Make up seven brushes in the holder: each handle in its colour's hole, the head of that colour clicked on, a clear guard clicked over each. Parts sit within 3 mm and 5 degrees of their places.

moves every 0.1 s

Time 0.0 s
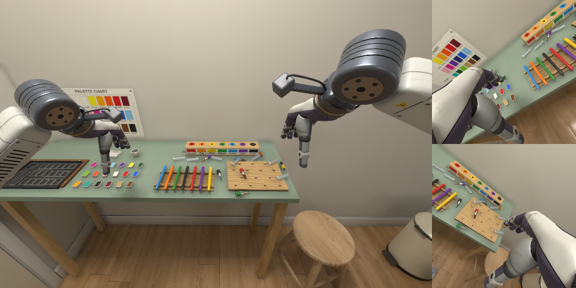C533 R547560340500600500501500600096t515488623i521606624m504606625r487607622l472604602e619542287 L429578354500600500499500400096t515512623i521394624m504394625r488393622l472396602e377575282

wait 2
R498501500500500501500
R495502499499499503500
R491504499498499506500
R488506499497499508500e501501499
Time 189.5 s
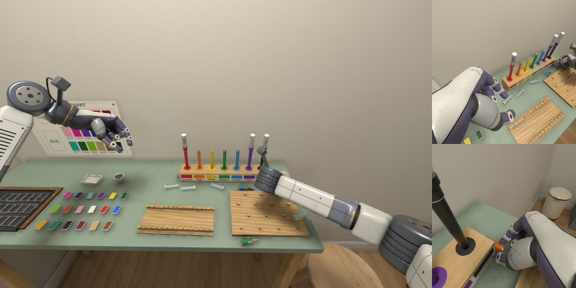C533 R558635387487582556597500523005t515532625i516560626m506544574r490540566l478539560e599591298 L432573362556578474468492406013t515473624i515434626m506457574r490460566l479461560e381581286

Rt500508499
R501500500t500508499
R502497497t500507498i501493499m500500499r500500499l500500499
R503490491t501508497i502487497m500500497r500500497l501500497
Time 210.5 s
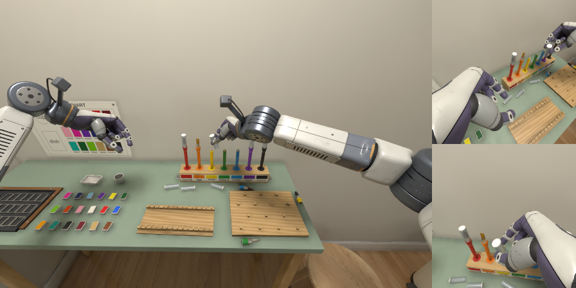C533 R497580384435573520520491598005t515532624i516560625m507544567r490542559l478540554e595558308 L432573362556579474468491406013t515473624i515434626m506457574r490460566l479461560e381580286

R467493527500507519500t500509497i501492498m500500497
R473497525500507518500t501510497i501491497r500501498l500501498
R483501521500506516500t502511497i502489497m500501498
R491503515500504512500r500500498
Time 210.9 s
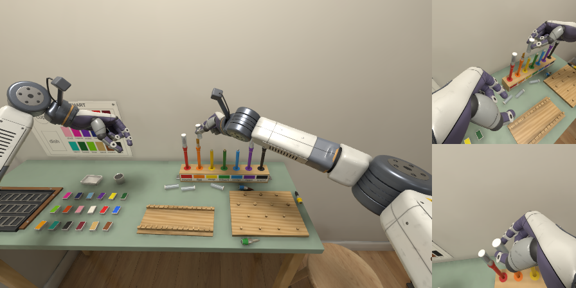C533 R485578395421555526530498595005t515533624i516560625m507545564r490543557l478542552e584566312 L432573362556578474468491406013t515473624i515434626m506457574r490460566l479461560e381580286

R497503508500503507500
Rt501507498i501493497
R500500500t500504499i500496498m500499501r500500501
Rm500499502r500500502l501499501
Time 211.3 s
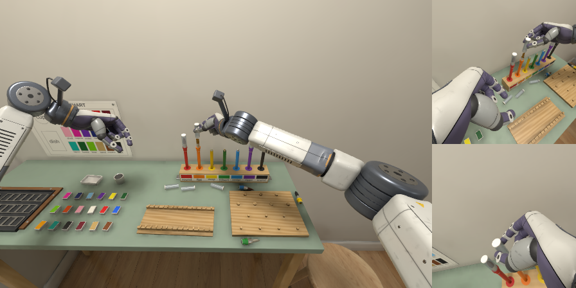C533 R484578397418550528532500595005t515532624i516561625m507545563r490543556l478542551e582568312 L432573362556578474468492406013t515473624i515434626m506457574r490460566l479461560e381580286

Rm500499502l501499502
R500502501m500500502r500499502
R500504501498500500500
R500507501
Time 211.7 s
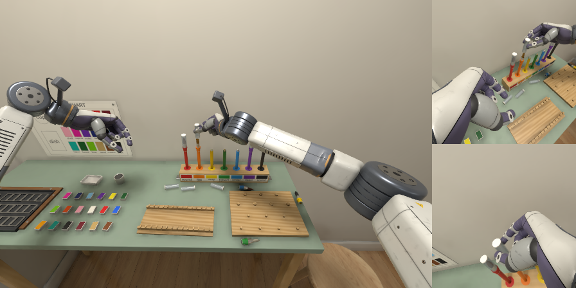C533 R484579397418550527532501595005t515532624i516561625m507544566r490542559l479541553e582569312 L432573362556578474468491406013t515473624i515434626m506457574r490460566l479461560e381580286

R500509500
R500512500e501503499
R500513500
R500513500
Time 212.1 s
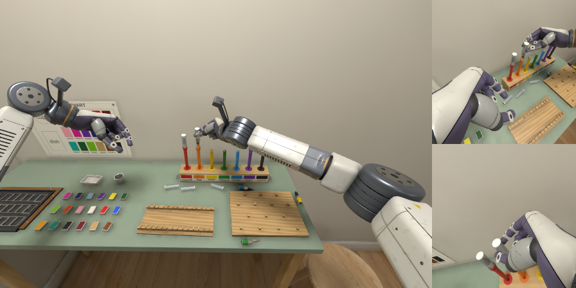C533 R484584397418551527532501595005t515532624i516561625m507544566r490541559l479541553e582570312 L432574362556578474468491406013t515473624i515434626m506457574r490460566l479461560e381581285

R500514499
R500509500
R500506500t500505499m500500501l500500501
hold
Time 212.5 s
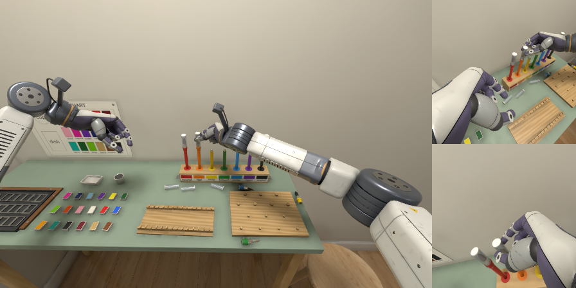C533 R484588397418551527532501595005t515532624i516561625m507544566r490541559l478541553e582573312 L432574362556578474468491406013t515473624i515434626m506457574r490460566l479461560e381581285

hold
hold
hold
R500502500t501506498i501494499
R500505500t501509497i501491497m500500499r500501499l501500499
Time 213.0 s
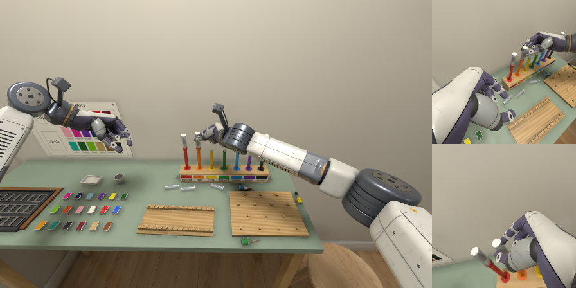C533 R484588397418551527532501595005t515533624i516561625m507544567r490541559l478541554e582573312 L432574362556578474468491406013t515473624i515434626m506457574r490460566l479461560e381581285

R500507500t501509497i501490497m500500497r500501498l500501498
R500507501
R500510500501500499500m500501498r500501498l500501498
R500513500502500499500t501511497i502490497
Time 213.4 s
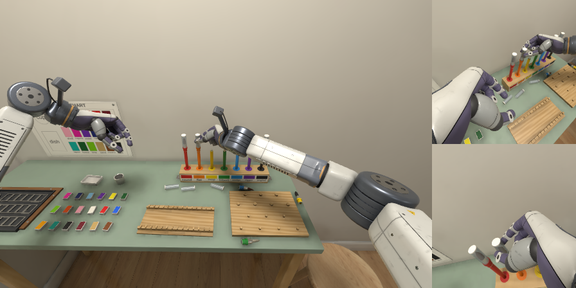C533 R484590398418550528532500595005t516533624i516560625m507545564r490543557l478542552e581575312 L432574362556578474468492406013t515473624i515434626m506457574r490460566l479461560e381581286

R500512500t500513496i502488496m500500499
R501509501t498515495i502485495
R501504501t497517494i503483494
R500501501498500499500t496519494i503481493
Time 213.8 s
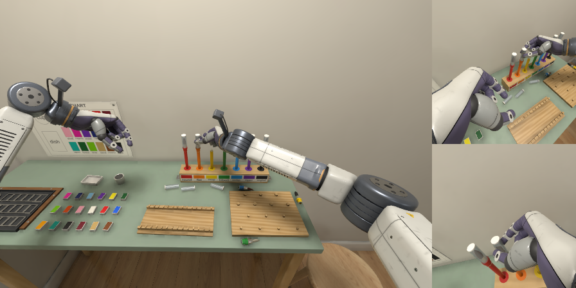C533 R484591397418550528532499595004t519534624i516560625m507545563r490543556l478542551e582576311 L432574362556578474468492406013t515473624i515434626m506457574r490460566l479461560e381581286

R500501501t497521492i503479491
hold
hold
R500501501499500500500i504478491
R500500500t500522491i505477490
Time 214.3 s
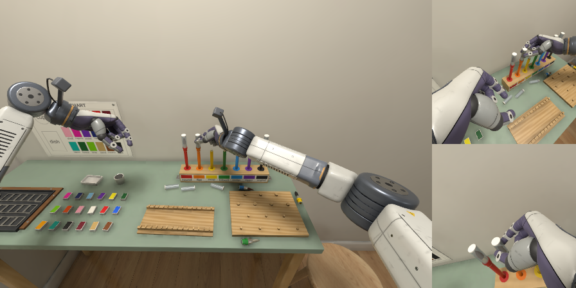C533 R484590397418551527532500595004t516534624i516560625m507545563r490543556l478542551e581575312 L432574362556578474468492406013t515473624i515434626m506457574r490460566l479461560e381581286

R500504500e501499500
R500508500501500499500e500502500
R500512500e500505499
R500514500501501499500e499509498
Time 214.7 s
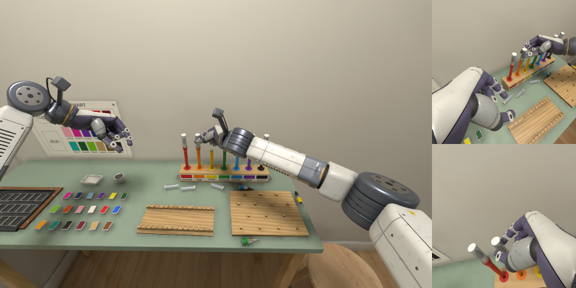C533 R484591397418550528532499595003t517534624i516560625m507545563r490543556l478542551e582575312 L432573362556579474468492406013t515473624i515434626m506457574r490460566l479461560e381580286

R500514501e499508498
Re499505499
R500512502499500499500t497522491
hold
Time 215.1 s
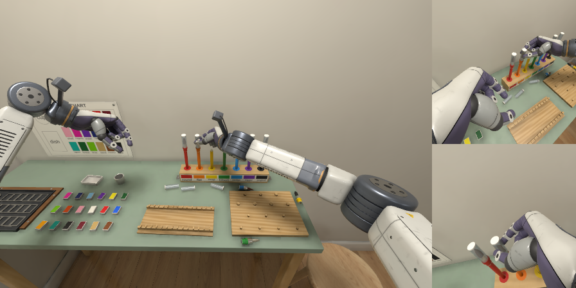C533 R484591397418549529532497595003t518534624i516560625m507545563r490543556l478542551e582576312 L432573362556579474468492406013t515473624i515434626m506457574r490460566l479461560e381581286

R501512502
R501510502
R500507502497500499500
R500504502t496522491
R500501502497500500500
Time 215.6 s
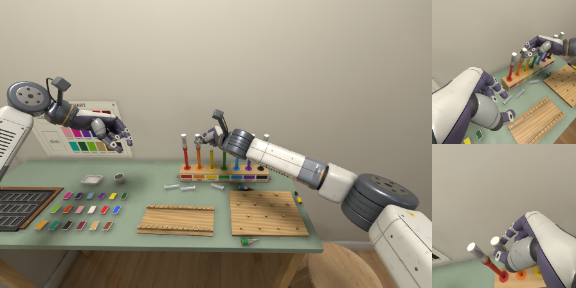C533 R484591397418550528532499595003t517534624i516560625m507545563r490543556l478542551e582576312 L432573362556579474468492406013t515473624i515434626m506457574r490460566l479461560e381581286

R500500501
hold
hold
hold
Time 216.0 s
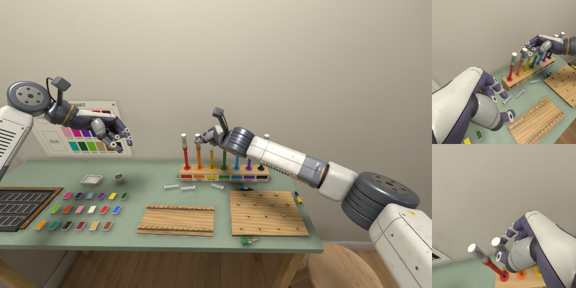C533 R484590397418550527532500595003t515534623i516560625m507545563r490543556l478542551e582575312 L432573362556578474468492406013t515473624i515434626m506457574r490460566l479461560e381580286

R501501501
R501500501t499517494i503482493
Rt500506498i501494498
R500500501t500499500i500501500
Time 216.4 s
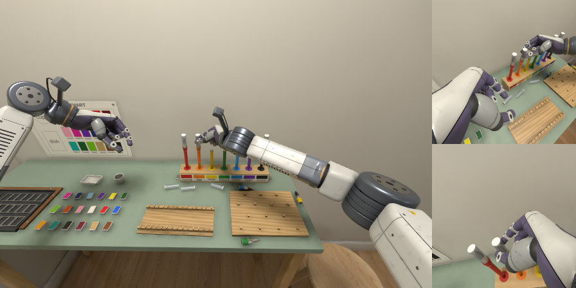C533 R484590397418551527532500595005t515533624i516561625m507545563r490543556l478542551e582575311 L432573362556578474468492406013t515473624i515434626m506457574r490460566l479461560e381580286

Rt500497500i500503500
Rt500495500i500504500
Rt500493500i500506500m500501503r500499502l501498502
Rm500499506r500498506l501497503
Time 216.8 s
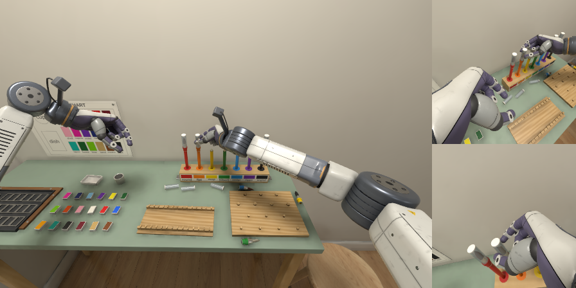C533 R484590397418551527532500595014t515527624i516567625m507545565r490542558l479540552e582575311 L432573362556578474468491406013t515473624i515434626m506457574r490460566l479461560e381580285

Rm499500506r500499505l500498506
R501500499500501500500t500500501m499499508r500499507l500499507
R507500497499503500500t500507499i500494499r500499504l500500504
R515500494497506500500t500502500i499497500r500499503l500500502
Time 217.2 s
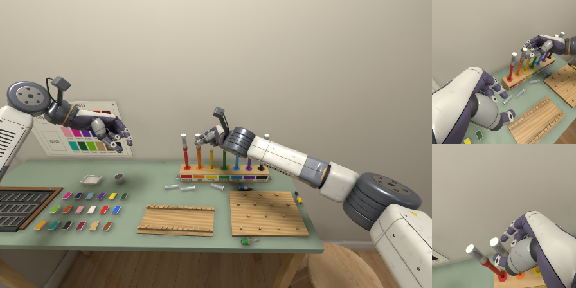C533 R486590397419551529535501594011t515529624i516566625m506543573r490540565l478539559e582575311 L432574362556578474468491406013t515473624i515434626m506457574r490460566l479461560e381580285

R526501490495511501500t500507499i500494499m500500501e518501493
R533503486494514501500t500497501i500502501m500500501e522502491
R540506483494516501500t501507499i501493499m500500499r500500499l501500499e526504488
R544509482494516500500t500497501i500502501m500500501r500500501l501500500e527506486
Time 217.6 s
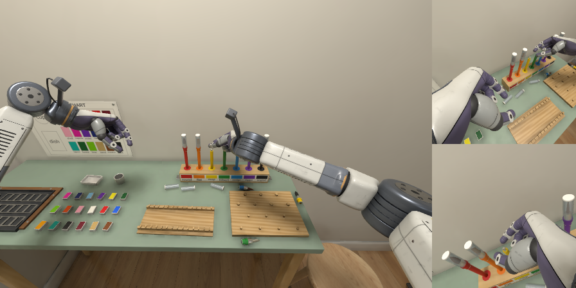C533 R500592391425553541553509584006t516532623i516562625m506543573r490540565l479539559e591576307 L432574362556578474468492406013t515473624i515434626m506457574r490460566l479461560e381581285

R546511482494515500500i499502500e528505484
R546513481493515501500m500500501l500500501e528504483
R546514480493516501500e526503483
R545513481494516501500
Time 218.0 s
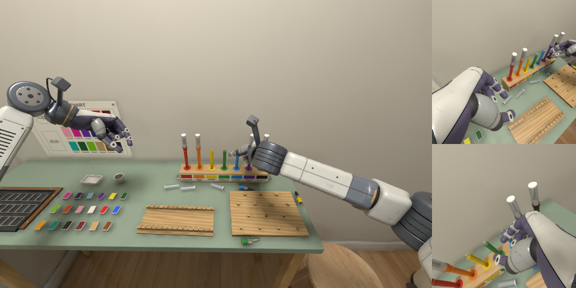C533 R517597384434556550568516572012t515528624i515565625m506543575r490540566l479539560e602578301 L432573362556578474468492406013t515473624i515434626m506457574r490460566l479461560e381581285

R545514482494515500500
R545516481493515501500
R544516481493516501500e521501482
R543516482493516501500e519499483
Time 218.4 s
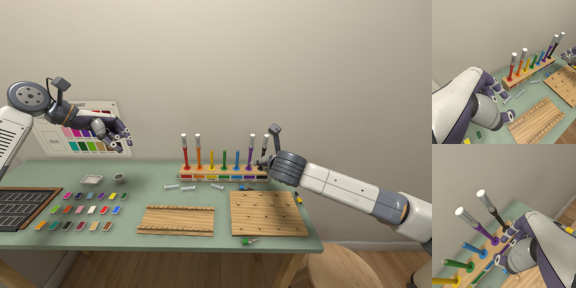C533 R539604376447560560583523550012t515528625i515566625m506543575r490540566l479539560e611580293 L432573362556578474468492406013t515473624i515434626m506457574r490460566l479461560e381581286

R544518482493516500500e519499482
R544519481493515500500e518500481
R543519482494515501500
R542519483494516501500
